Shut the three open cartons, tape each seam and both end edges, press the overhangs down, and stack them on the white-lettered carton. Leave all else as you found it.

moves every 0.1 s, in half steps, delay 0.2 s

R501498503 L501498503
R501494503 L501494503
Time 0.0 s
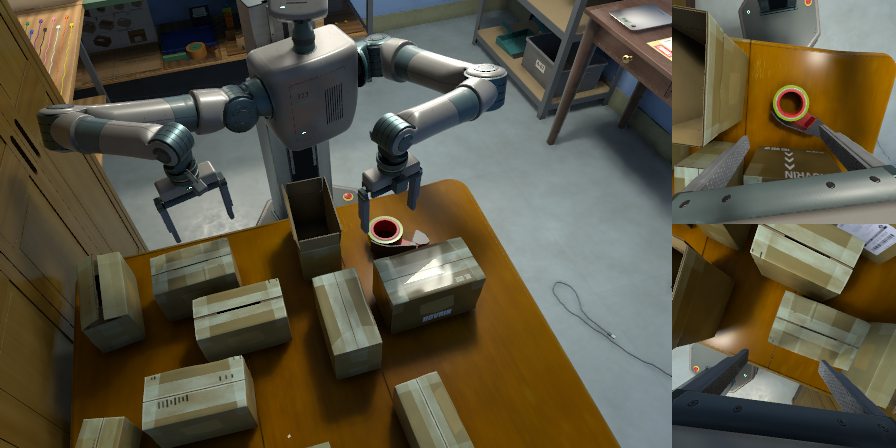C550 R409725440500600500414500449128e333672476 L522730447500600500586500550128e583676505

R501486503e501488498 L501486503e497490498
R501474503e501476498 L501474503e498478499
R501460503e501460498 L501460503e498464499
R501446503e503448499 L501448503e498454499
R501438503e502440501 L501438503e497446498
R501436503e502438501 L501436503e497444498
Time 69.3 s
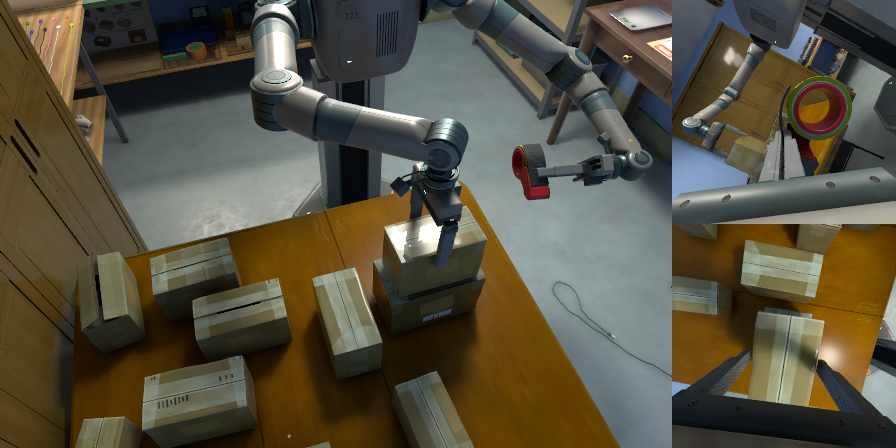C550 R539704410499600500471500596121e464638450 L625734486400500493496582556003e661705566

R458432500498504499500
R432446500501508498500
R408462499501512498500
R387486500501514498500
R371504499500516500500
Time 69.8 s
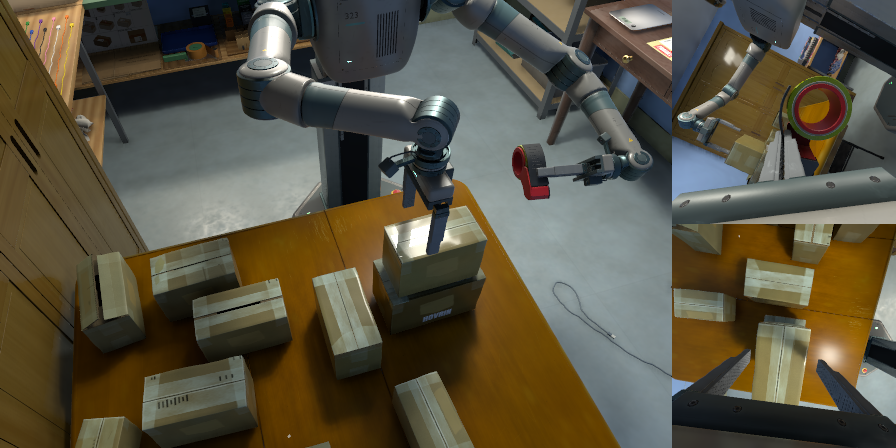C550 R531693410500600500475500597121e455632450 L625734487400500493496582556003e661705566

R359516499500518500500
R355522502502520501500
R354524500502520501500
R354524500502520501500e384514527
R355524499500518500500
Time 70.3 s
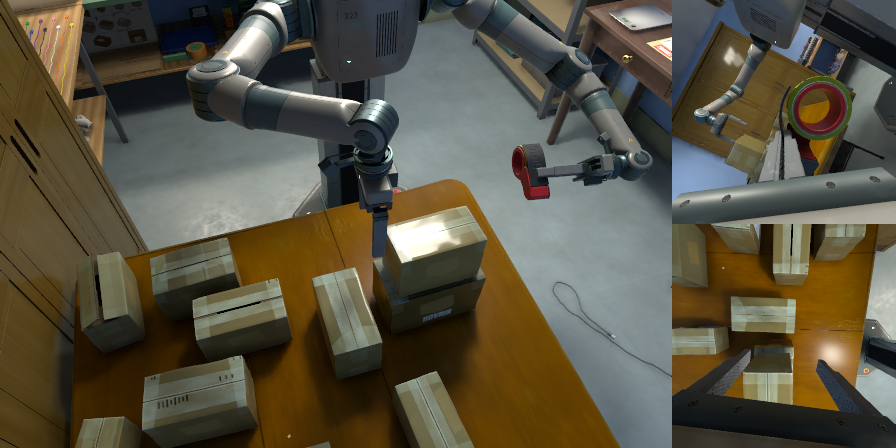C550 R501696409500600500489500599121e430635453 L625734486400500492496582556003e661705566

R355524499500518500500
R354524500500518500500
R354524500502520501500
R354524500502520501500
R355524499502520501500
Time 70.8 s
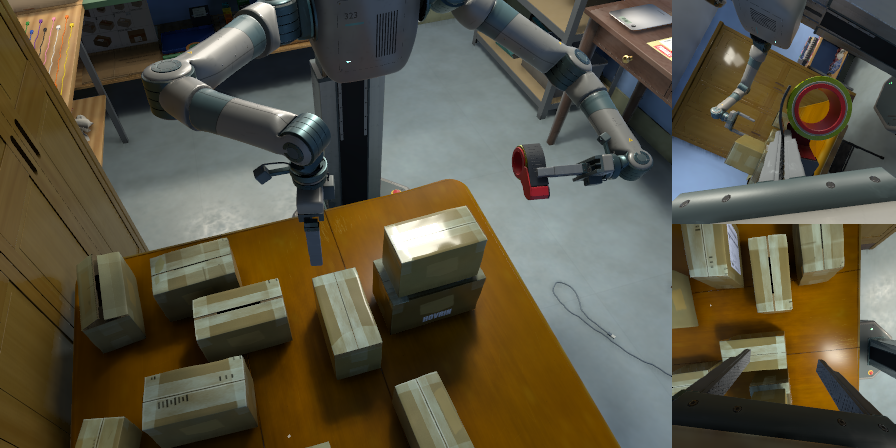C550 R474701409500600499500501600121e406638461 L625734486400500493496582556003e661705566

R355524499500518500500
R355522499499518502500e419514553
R354522500499518502500
R356522500499520502500
R356524500500520500500
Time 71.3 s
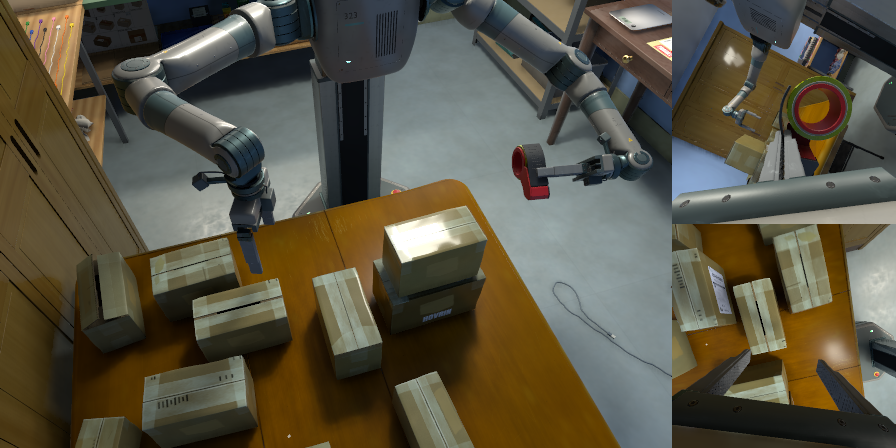C550 R445706409500600500513500599121e388642472 L625733486400500493496582556003e661705566

R356524500500520500500
R355524499500518500500
R356524500500518500500
R356524500499518502500
R356522500499520502500e465508542
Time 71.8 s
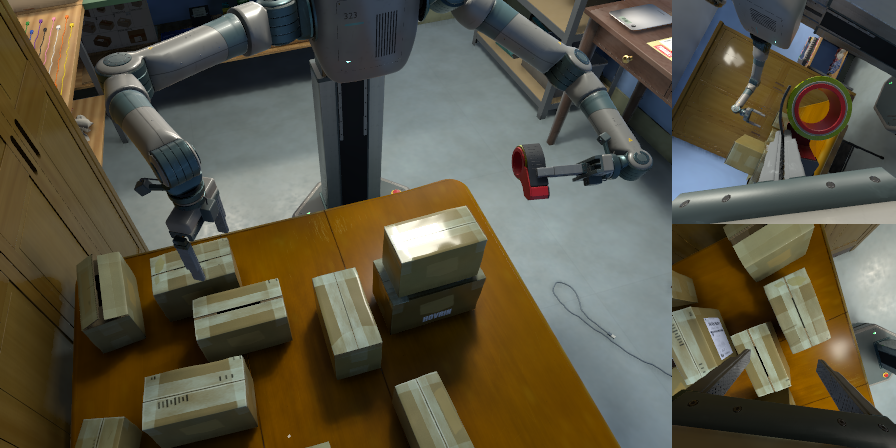C550 R416711408500600500527500596121e375646484 L625733486400500493496582556003e661705566

R356522500499520502500
R356522500500520500500
R356522500500518500500
R356524500499518502500
R356524500499518502500
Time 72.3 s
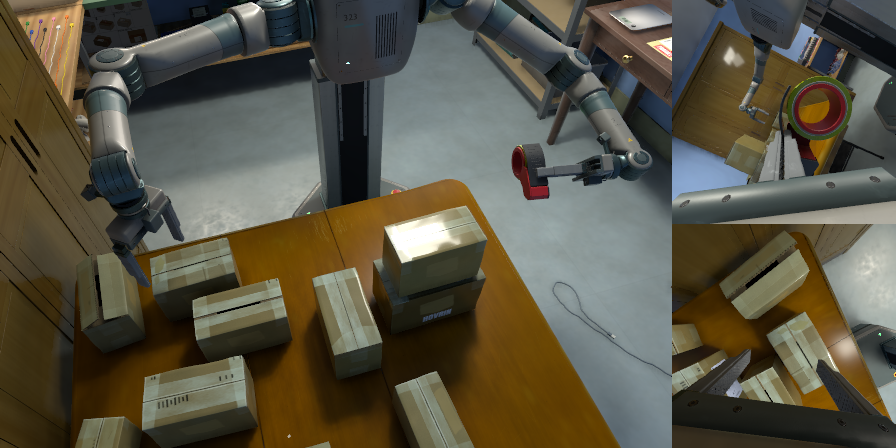C550 R387716408501600500540500592121e369649491 L625733486400500493496582556003e661706566

R356524500499520502500
R359522499499520502500
R363520500499518502500e513504480
R378518499499516502500
R396516501499514502500
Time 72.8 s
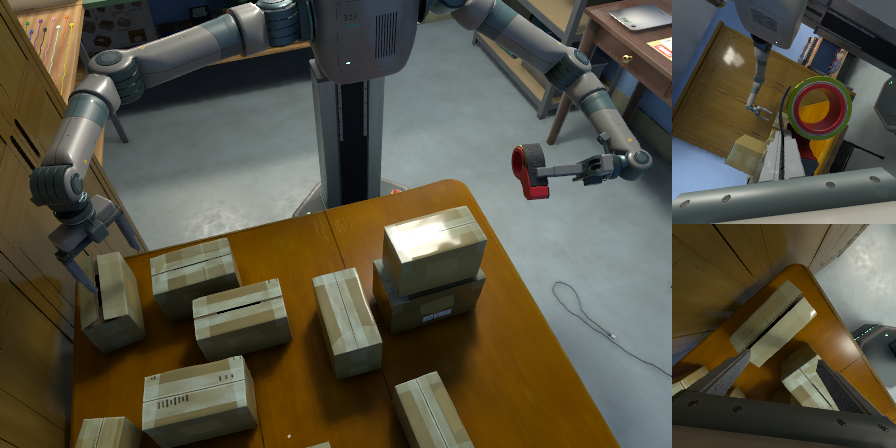C550 R356721408501600500552499585121e368651493 L624733486400500492496582556003e661706566

R421512502
R443508500498508503500
R468502501
R485500502
hold
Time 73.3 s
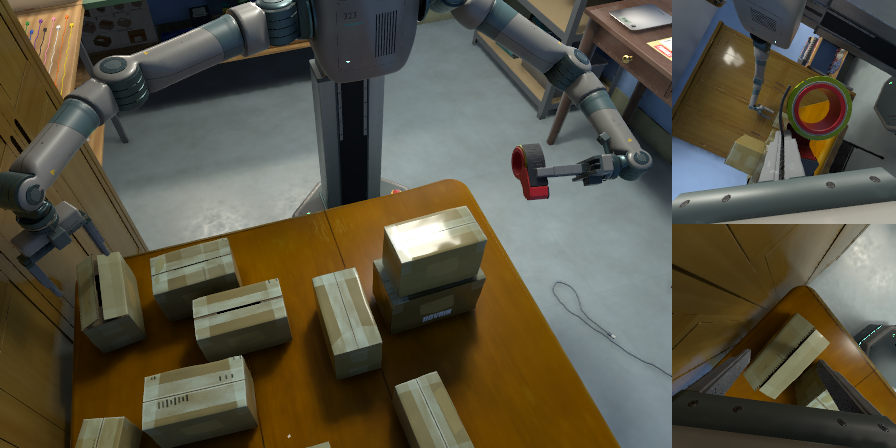C550 R342724408500600500557500582121e371652488 L624733486400500493496582557003e661705566

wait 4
R502496501
R503496502
hold
R503496502
hold
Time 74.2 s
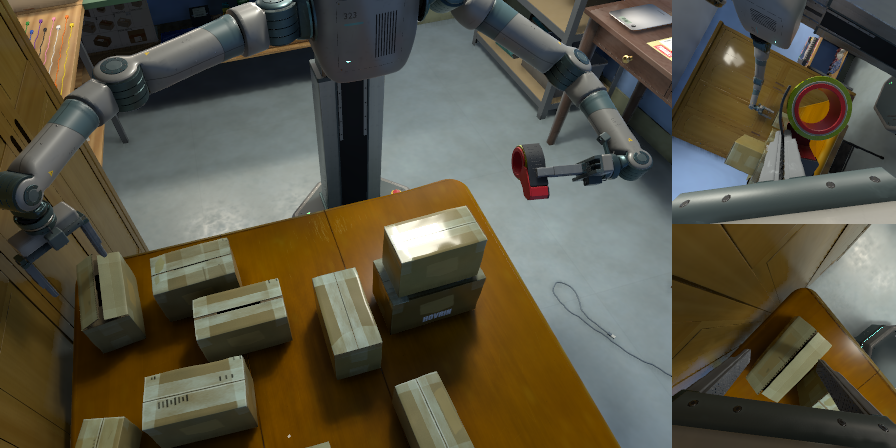C550 R342724407499600499558501582121e371652488 L624733486400500493496582556003e661705566

hold
B500499502
B499494508
B498486518
B497478529
R496502502501500498500 B496470540
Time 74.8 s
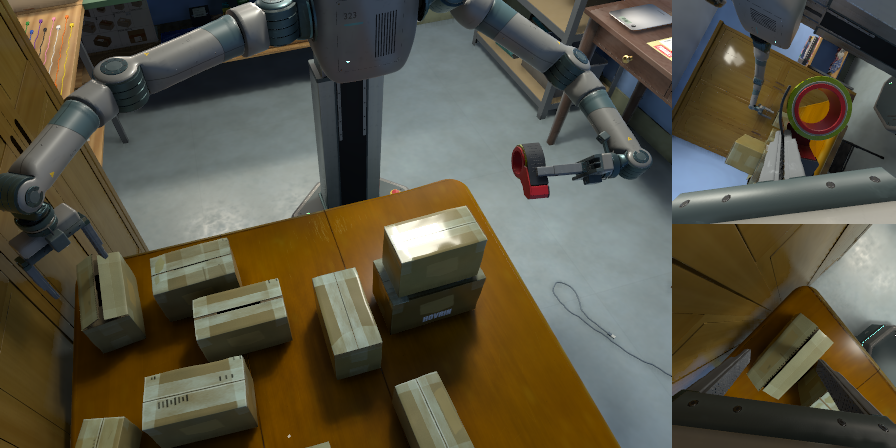C550 R345723401499600499555501584121e371652485 L625734490401500489494582556003e659705569

B496462550
B495455559
B495450566
B495446573
B495442578
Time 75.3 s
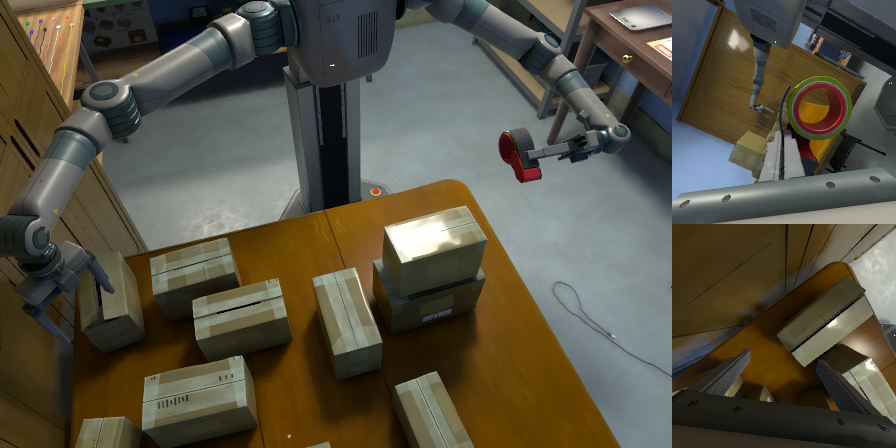C550 R361724372500600500539500592121e373652457 L621734508404500472484582554003e640705594

B495439581
B495437583
B495437583
B495439582
B495441579
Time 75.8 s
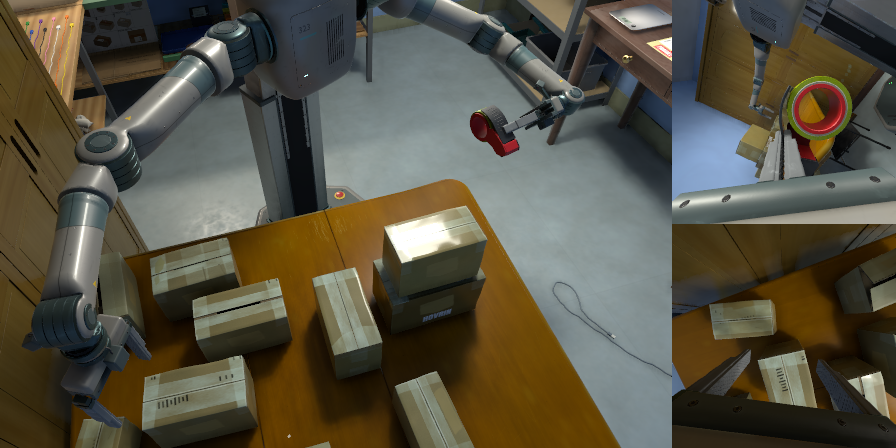C550 R399724331500600500511500599121e387652415 L609733536416500445469582547003e602705624

B495444575
B495449569
B496455561
B496461553
B496467544
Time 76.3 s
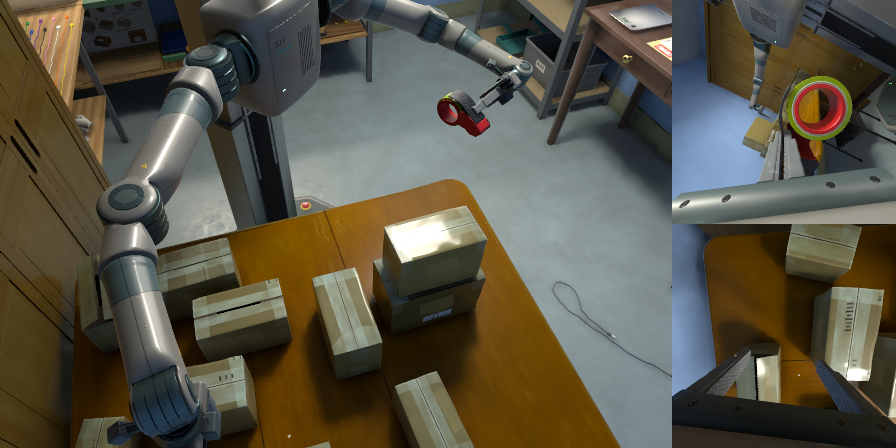C550 R443724305500600500485500599121e409652383 L592733558433500425458582538003e563705640

B497475534
B498483522
B499492511
hold
hold
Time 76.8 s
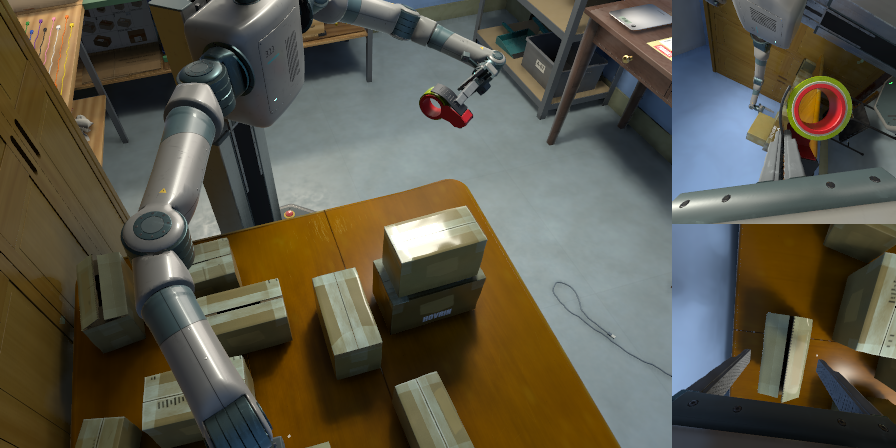C550 R462724297500600500474500597121e420652372 L583733565442500419454582533003e545705644

hold
hold
hold
hold
hold
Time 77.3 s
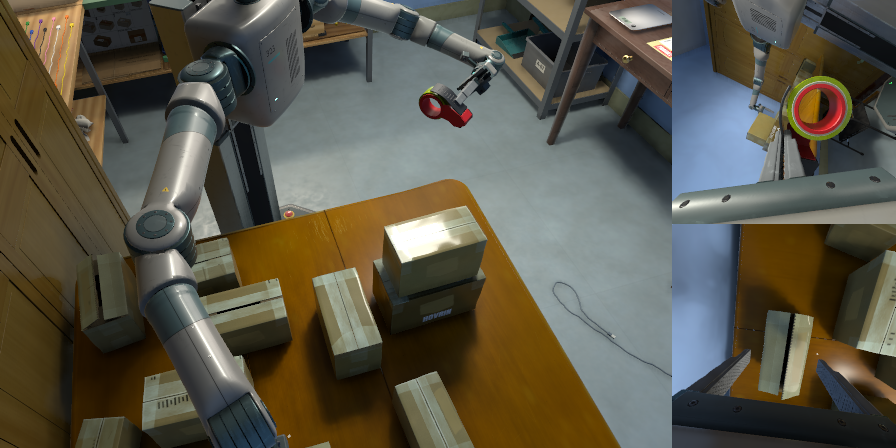C550 R463724298500600500474500597121e420652372 L583733565442500419454582533003e546705644

hold
R498506503
R495516504
R494534506
R491546506
R491558506
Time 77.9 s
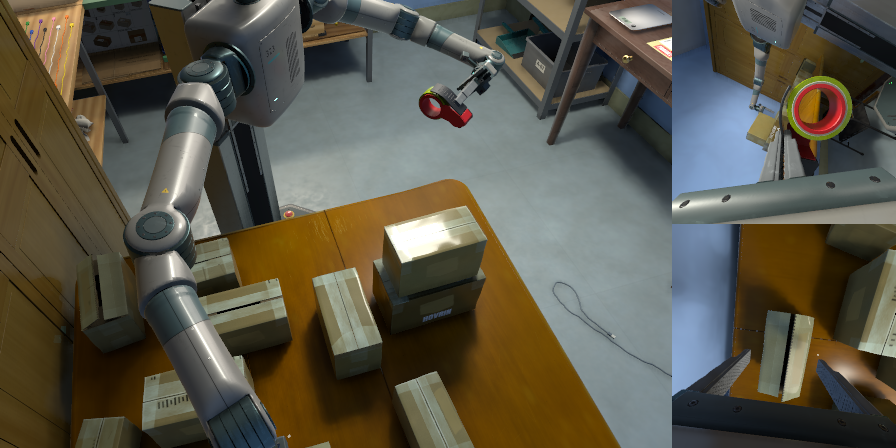C550 R462726298500600500474500597121e420653372 L583733565442500419454582533003e546705644

R491562506
R494562506
R495560504
R498550503
R498538503
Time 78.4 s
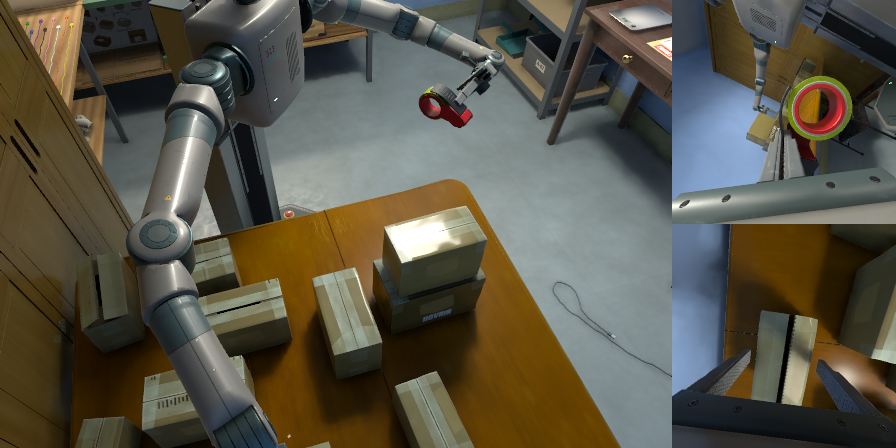C550 R461740299500600500474500597121e419658372 L583733565442500419454582533003e546705644

hold
R498508503
R499500502
R499498502500502500481
hold
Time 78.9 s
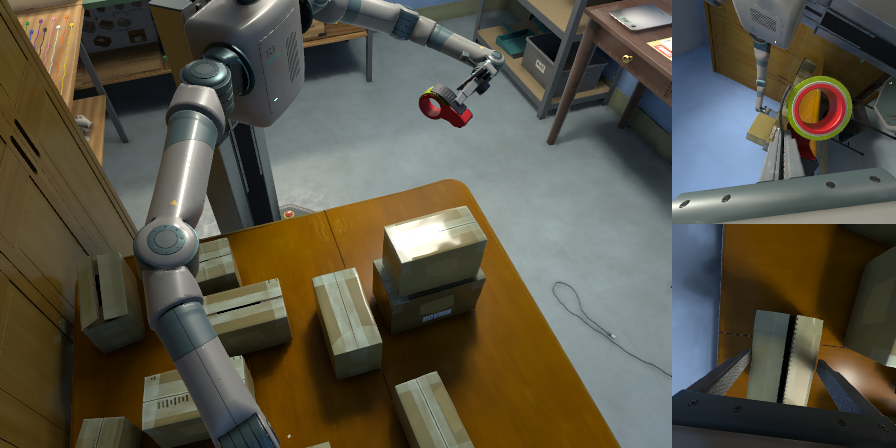C550 R461744299500600500474500597121e420660372 L583733565442500419454582533003e546705644

hold
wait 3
R499492502
R499484502
R499466502
R498446503
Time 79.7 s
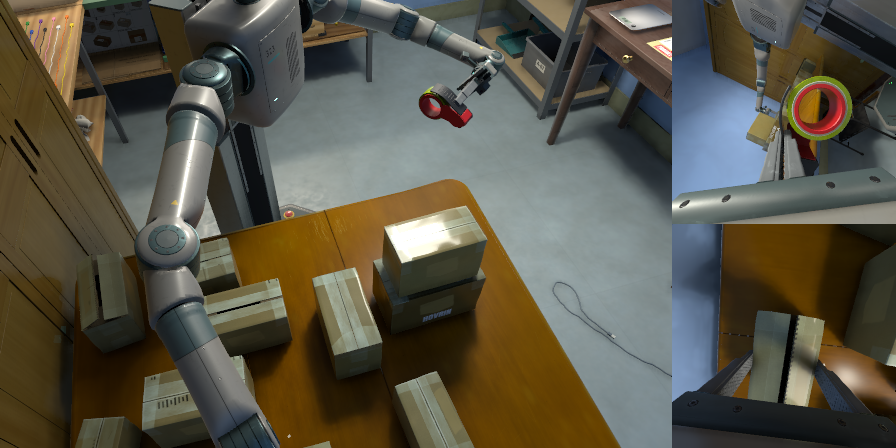C550 R461744299500600500475500597104e420660372 L583733565442500419454582533003e546705644

R498422503
R500400504
R497382508500498500500
R497376517500496500500
R493384533500490500500
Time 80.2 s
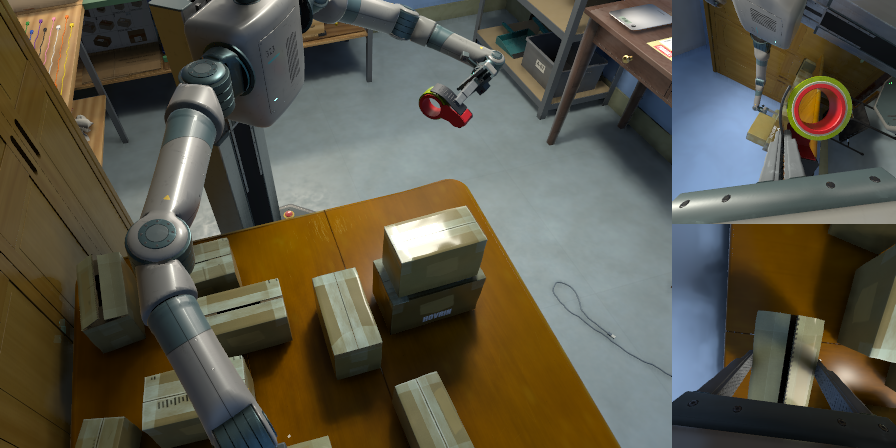C550 R461731299500600500475500597104e417654372 L583733565442500419454582533003e546705644

R492398554500484500500
R486422579500474500500
R484442601500468500500
R482462623500460500500
R481474637502456501500
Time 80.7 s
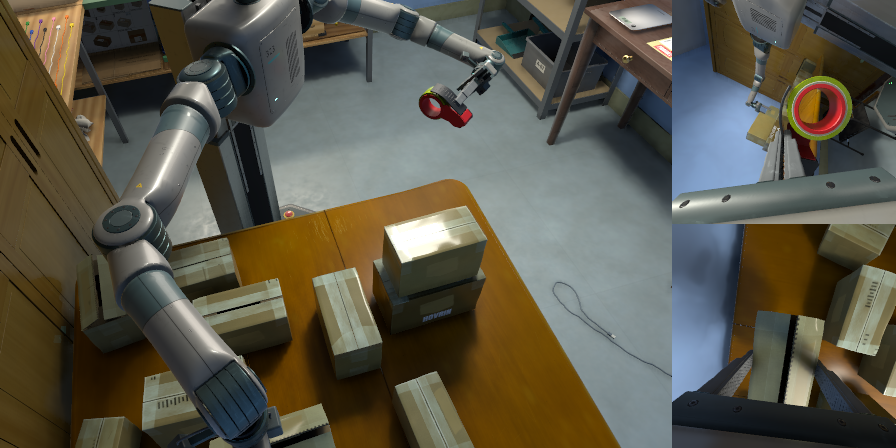C550 R460711307500600499465501594104e403649373 L583733565442500419454582533003e546705644

R480482645503454499500
R479484650503454499500
R479486650503454499500
R478486652503452499500
R479488650504452500500
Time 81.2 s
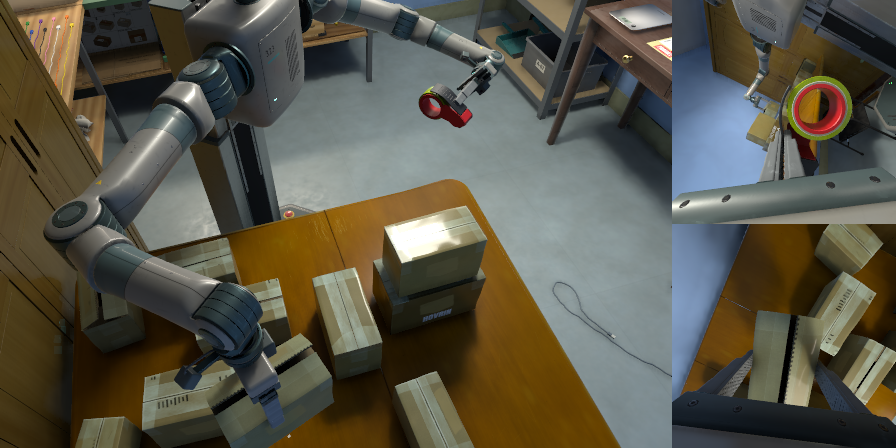C550 R456705337500600498436501577104e382652379 L583733565442500419454582533003e546705644

R481488651504452500500e451518521 Le502500497
R481486651503452502500
R481486651503452499500
R481488648503452502500
R483488648504452500500
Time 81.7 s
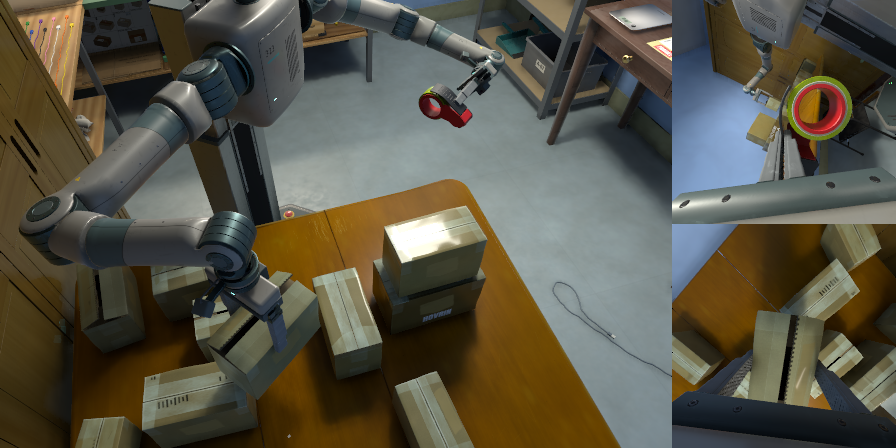C550 R453703364500600498416501555104e371655384 L583733565442500419454582533003e546705644

R495488643503452502500
R512486639504452500500
R533486632503452502500
R553486623504452500500
R574488615502452501500
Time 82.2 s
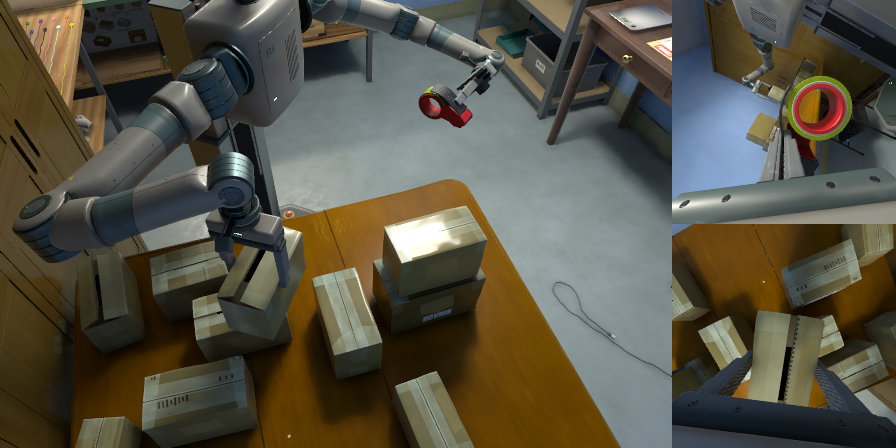C550 R453700392500600498403501525104e372654384 L583733565442500419454582533003e546705644

R589488610503452499500
R600486607503452499500e661446457
R604486605504454500500
R607486604503454499500
R607486604502454501500
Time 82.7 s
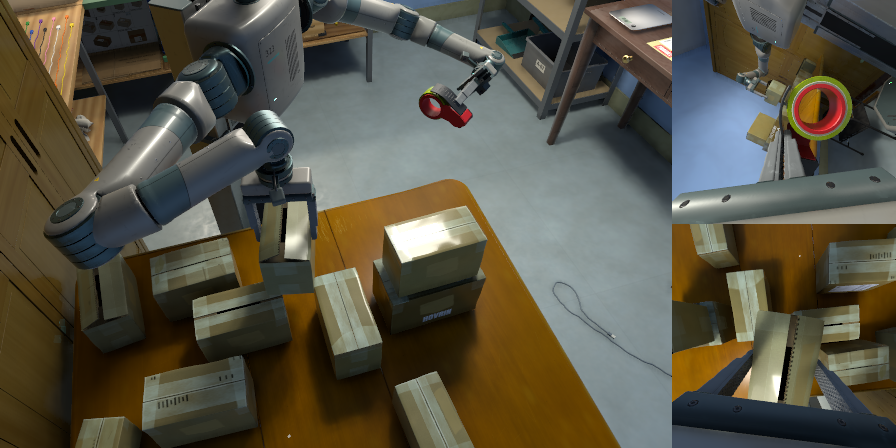C550 R469698414500600499400500492104e399645374 L583734565442500419454582533003e546705644

R607486604503452499500
R605486603503452499500e684454518
R605486603503452499500e676460527
R603486602501452498500e672464539
R603486602501454498500e667470550
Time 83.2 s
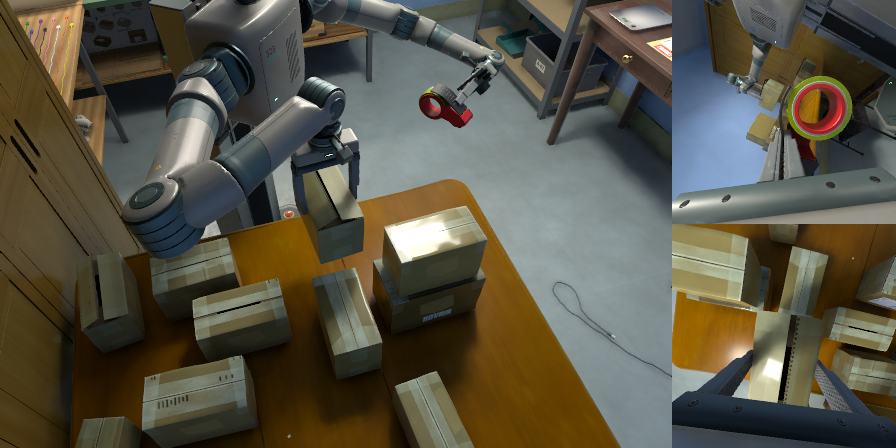C550 R491696434499600500408499460104e436635374 L583734565442500419454582533003e546705644

R603488600501454498500e657476558
R595498593501456498500e640486559
R585512583501460498500
R569536567501468498500
R553560552501476498500
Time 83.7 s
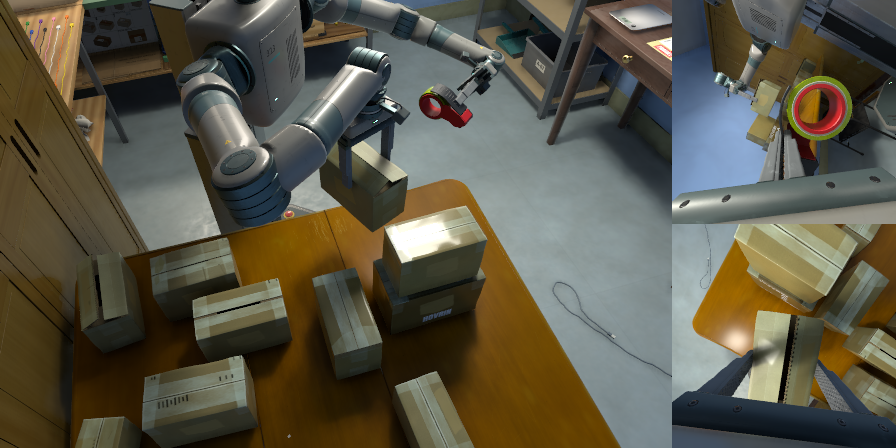C550 R514694456499600500428499431104e467630385 L583734565442500419454582533003e546705644

R534588533501484498500
R519604519
R506606506e522564507
R499592502
R497562501
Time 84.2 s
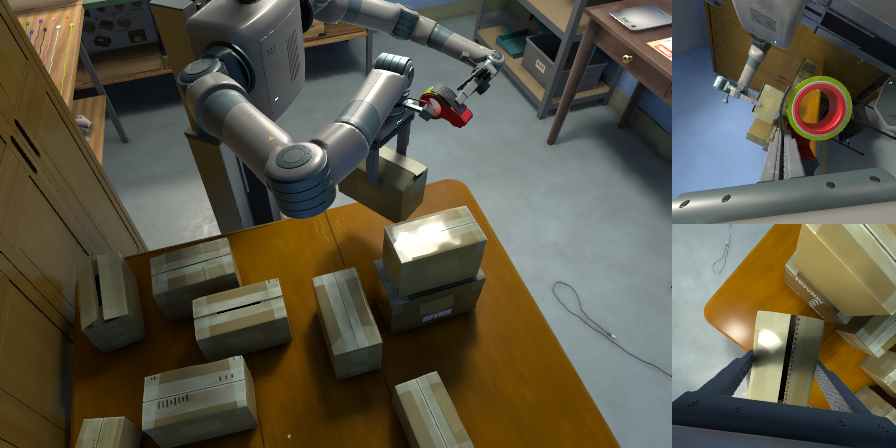C550 R522711463500600500436500423104e479641390 L583734565442500419454582533003e546705644

hold
hold
R497500498
hold
R497498498
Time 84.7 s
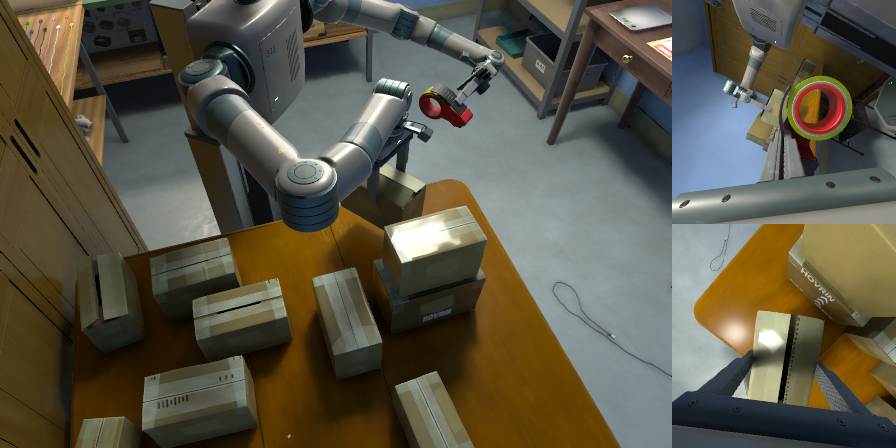C550 R522719463500600500436500423104e480645390 L583734566442500419454582533003e545705644

hold
hold
R497500498
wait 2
R497508498
R497518498
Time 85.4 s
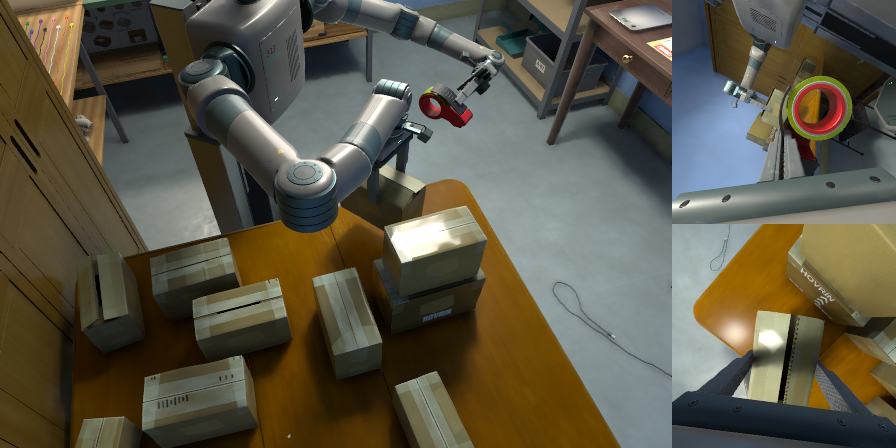C550 R522719463500600500436500423104e479645390 L583734565442500419454582533003e546705644

R497518498
hold
hold
hold
hold
